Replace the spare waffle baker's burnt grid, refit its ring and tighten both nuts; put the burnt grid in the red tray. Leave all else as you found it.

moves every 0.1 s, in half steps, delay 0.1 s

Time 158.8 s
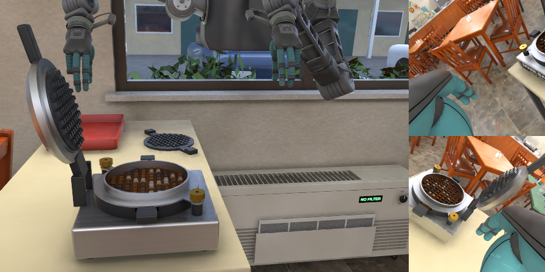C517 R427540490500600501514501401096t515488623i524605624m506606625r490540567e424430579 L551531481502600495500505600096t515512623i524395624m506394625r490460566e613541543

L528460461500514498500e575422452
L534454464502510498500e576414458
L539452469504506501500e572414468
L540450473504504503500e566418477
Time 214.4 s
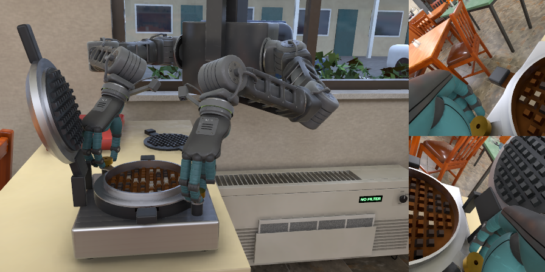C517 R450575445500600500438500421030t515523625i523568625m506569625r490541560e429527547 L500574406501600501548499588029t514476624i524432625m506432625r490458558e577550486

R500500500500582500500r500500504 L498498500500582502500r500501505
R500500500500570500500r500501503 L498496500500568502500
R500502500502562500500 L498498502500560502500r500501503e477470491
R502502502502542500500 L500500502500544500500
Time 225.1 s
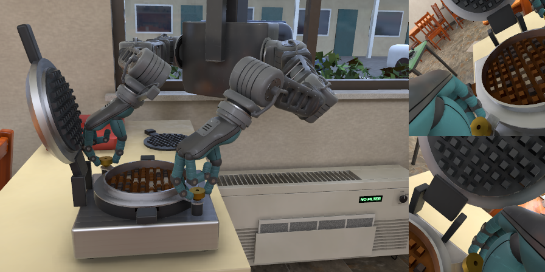C517 R450575445500600500405500469022t516527624i523564625m506564625r490540563e447527541 L500574406500600500589500546022t515472624i524435625m506435625r490460563e574547485

R500500500500428500500t501520494r500500497 L500500500500428500500t503478493i498512497m499511496r500500497
R500500500500414500500e400494539 L500500498500414500500m500510496e512512502
R500500498502404500500t500520494r500500497 L500500498500404500500r500500497
R500500500502400498500 L500502498500400500500
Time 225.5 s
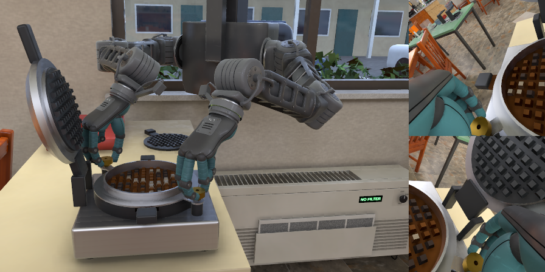C517 R450575445499600501440500420021t516527624i525564625m505563625r490540560e427526548 L500574406500600500547500588021t514472624i524435625m506436625r490460560e577551486

R500500500500402498500r500501497 L500500498500400500500r500499497
R500500500498406498500e456514528 L500500498500404500500
R500500500500410500500 L502502498500408500500
R500498498500414500500t499519494i497488496r500501498e495514503 L502502498500414498500r500499499
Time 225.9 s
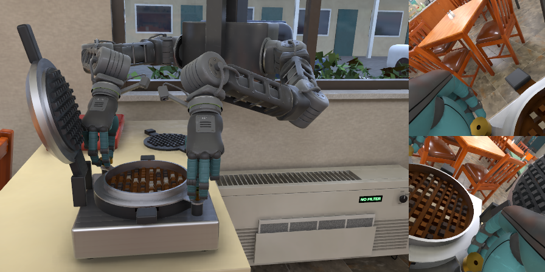C517 R450575445499600500497500400021t516527624i525564625m505564625r490541558e419529554 L500574406499600500487500599021t514472624i524436625m506436624r490459557e569550486

R502500498500418498500 L502502498500416498500
R502500498500432498500 L502502500500430498500
R500500498500462500500r500502499 L502502500500462498500r499499499
hold
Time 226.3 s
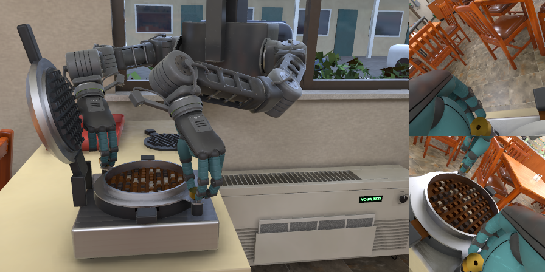C517 R450575445500600500549500413021t516527624i524564625m505563625r490542556e421533553 L500574406500600500437500578021t514472624i524436625m506436624r490458557e550542488

R500500500500498500500
L502502500500500500500
hold
hold
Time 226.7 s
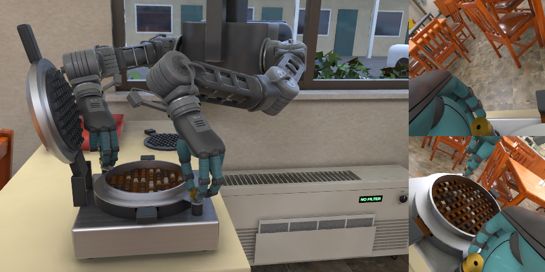C517 R450575445500600500550500413021t516527624i524564625m505563625r490544555e421533553 L500574406500600500437500577021t514472624i524436625m506436624r489457556e550542488

R500498500500502500500t499512497i499493498m500494498 L502502498500502500500t502486496i498507498m500505498
R500498500500510500500t500502500i500499500m500499500 L502502498500508500500t500498500i500501500m500501500
R500500500500536500500t500498500i500502500m500502500 L502502498502536500500t500502500i500498500m500498500e547516489
R500500500500564500500t500497500i500503500m500503500 L502502498502566500500t500503500i500496500m500496500
R500502500500580500500e491496506 L502502500500582500500
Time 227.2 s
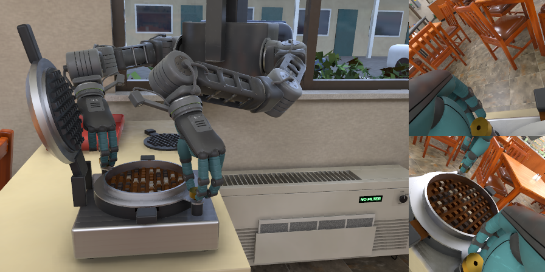C517 R450575445500600500533501406026t515525624i524566625m505565626r490544555e418531554 L500574406500600500451500587026t515475625i524435626m506435625r489457556e558545486

R502502500500588500500 L500500500500590500500m500498500
R502502500500594498500t500501500i500501500m500502500r500499501 L498496500500596500500
R500498498500600500500i500501500 L500496500500600502500i500499500r500502504
R498500500500602500500r500499501 L500498502502602502500m500499500r500501505
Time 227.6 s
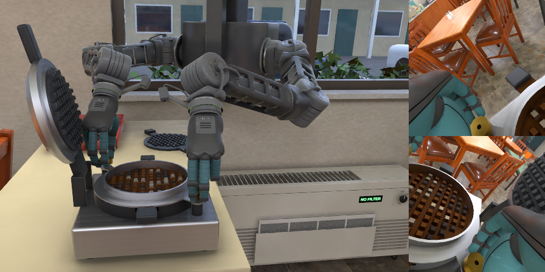C517 R450576445500600501469501405028t516524624i524568625m505567625r490543556e422530551 L500574406501600500514500599029t514476624i524432625m506432625r489457556e574550486

R500498500500600500500m500501500r500499504 L500498500502602502500i500499500r501502506
R500500500500594500500r500499504 L498498500500596502500r501501505
R500500500500582502500 L498496500500580502500t501500500
R500500500500568500500 L498498502500568502500r500500502e485474493
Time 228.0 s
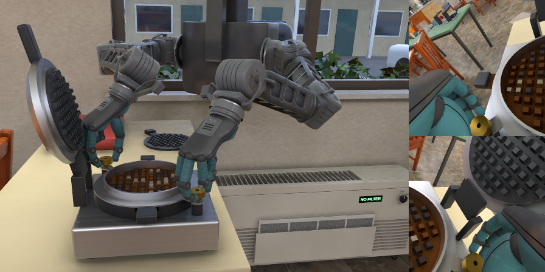C517 R449575445500600500415500447029t515524624i524568625m505569625r490542559e440529543 L500574406501600500575499566030t514476624i524431626m506431625r490460563e576549485

R500500500500560500500 L498498502500560502500m501500501r500500502
R500500500500540500500 L498498500500540502500
hold
Rm501500500r500499502 L500500500500504500500r500500501
